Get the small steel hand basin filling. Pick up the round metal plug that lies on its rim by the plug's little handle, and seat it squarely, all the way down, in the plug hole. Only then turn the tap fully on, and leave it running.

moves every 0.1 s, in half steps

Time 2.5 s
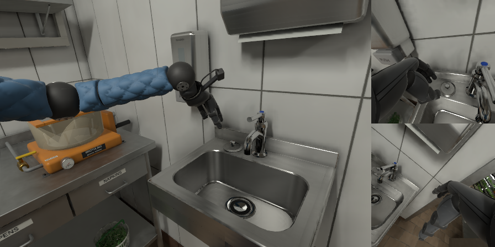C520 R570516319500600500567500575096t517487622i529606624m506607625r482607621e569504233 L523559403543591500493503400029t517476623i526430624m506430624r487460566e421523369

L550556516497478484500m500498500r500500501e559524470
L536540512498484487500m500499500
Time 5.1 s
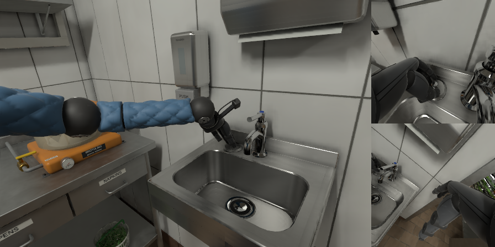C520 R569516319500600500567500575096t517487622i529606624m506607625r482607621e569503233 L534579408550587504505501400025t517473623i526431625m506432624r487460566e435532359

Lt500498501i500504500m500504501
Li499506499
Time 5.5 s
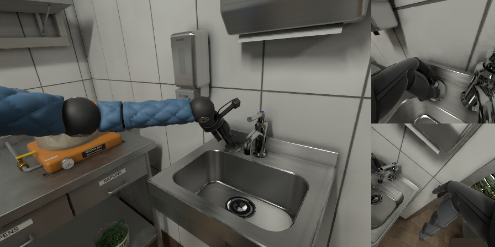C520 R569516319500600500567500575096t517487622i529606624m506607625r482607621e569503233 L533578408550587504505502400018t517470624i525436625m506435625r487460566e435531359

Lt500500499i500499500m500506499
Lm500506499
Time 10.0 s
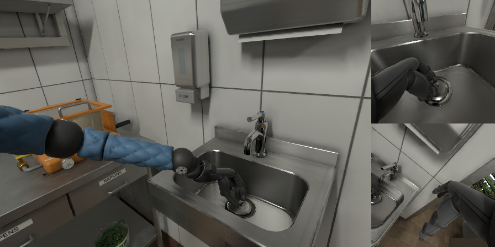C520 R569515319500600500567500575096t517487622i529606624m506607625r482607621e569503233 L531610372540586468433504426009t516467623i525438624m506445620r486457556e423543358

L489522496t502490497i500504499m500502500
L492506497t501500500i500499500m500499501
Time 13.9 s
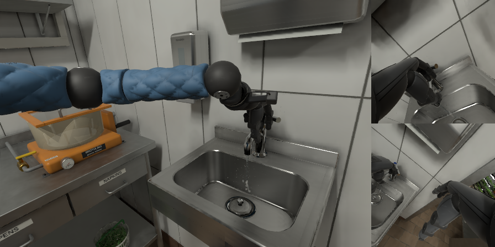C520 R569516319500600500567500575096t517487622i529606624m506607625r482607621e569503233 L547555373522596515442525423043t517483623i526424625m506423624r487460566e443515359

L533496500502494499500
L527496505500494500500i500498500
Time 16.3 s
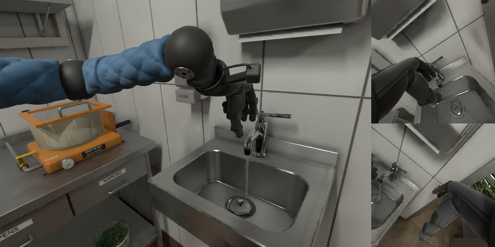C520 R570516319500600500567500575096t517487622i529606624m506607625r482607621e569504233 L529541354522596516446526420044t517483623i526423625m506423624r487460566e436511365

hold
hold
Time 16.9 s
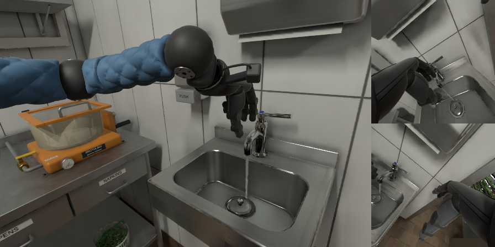C520 R570516319500600500567500575096t517487622i529606624m506607625r482607621e569504233 L529541354522596516446526420044t517483623i526423625m506423624r487460566e436511365

hold
hold
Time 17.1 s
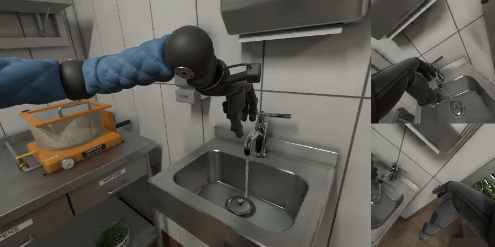C520 R570516319500600500567500575096t517487622i529606624m506607625r482607621e569504233 L529541354522596516446526420044t517483623i526423625m506423624r487460566e436511365

hold
hold
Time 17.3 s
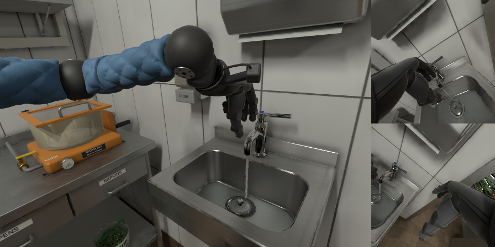C520 R570516319500600500567500575096t517487622i529606624m506607625r482607621e569504233 L529541354522596516446526420044t517483623i526423625m506423624r487460566e436511365

hold
hold
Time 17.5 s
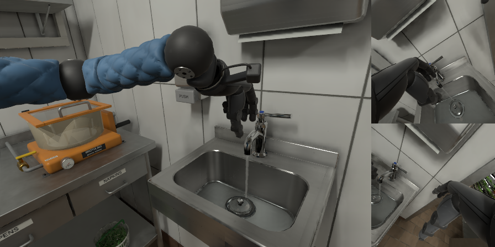C520 R570516319500600500567500575096t517487622i529606624m506607625r482607621e569504233 L529541354522596516446526420044t517483623i526423625m506423624r487460566e436511365

hold
hold
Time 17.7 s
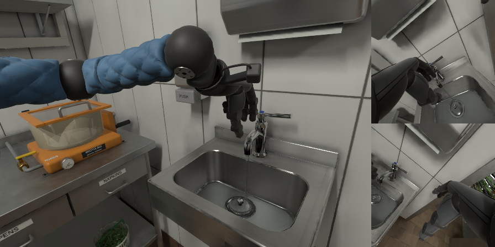C520 R570516319500600500567500575096t517487622i529606624m506607625r482607621e569504233 L529541354522596516446526420044t517483623i526423625m506423624r487460566e436511365

hold
hold
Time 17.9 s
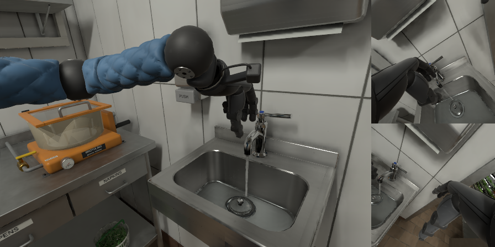C520 R570516319500600500567500575096t517487622i529606624m506607625r482607621e569504233 L529541354522596516446526420044t517483623i526423625m506423624r487460566e436511365

hold
hold
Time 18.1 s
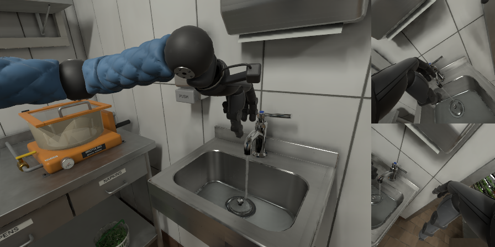C520 R570516319500600500567500575096t517487622i529606624m506607625r482607621e569504233 L529541354522596516446526420044t517483623i526423625m506423624r487460566e436511365

hold
hold
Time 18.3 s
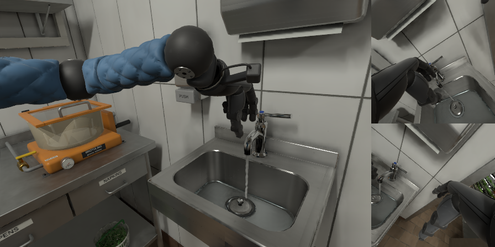C520 R570516319500600500567500575096t517487622i529606624m506607625r482607621e569504233 L529541354522596516446526420044t517483623i526423625m506423624r487460566e436511365

hold
hold
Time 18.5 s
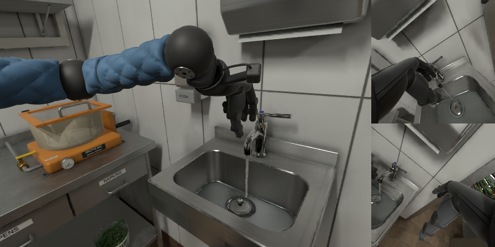C520 R570516319500600500567500575096t517487622i529606624m506607625r482607621e569504233 L529541354522596516446526420044t517483623i526423625m506423624r487460566e436511365

hold
hold
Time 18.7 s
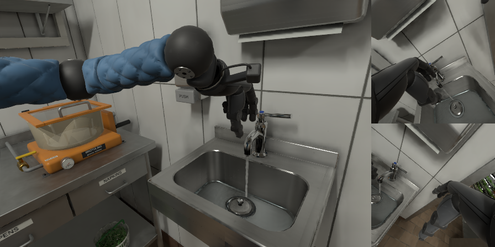C520 R570516319500600500567500575096t517487622i529606624m506607625r482607621e569504233 L529541354522596516446526420044t517483623i526423625m506423624r487460566e436511365

done
